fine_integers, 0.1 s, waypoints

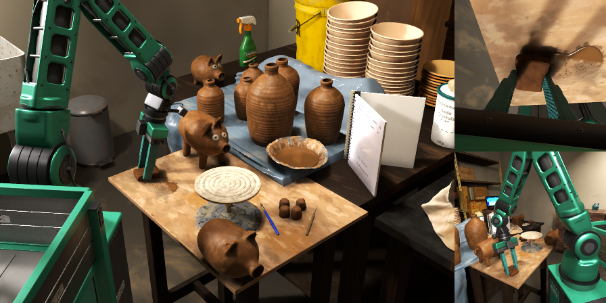R 556 -209 19, -14 23 -96, -87 -50 0, 48. Camera -724 -623 830, 86 11 -49, 12 -99 -2
55606,-20889,1926,-25870,14908,3554,4761

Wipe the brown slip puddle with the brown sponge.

55961,-21393,1638,-25789,14870,3599,4712
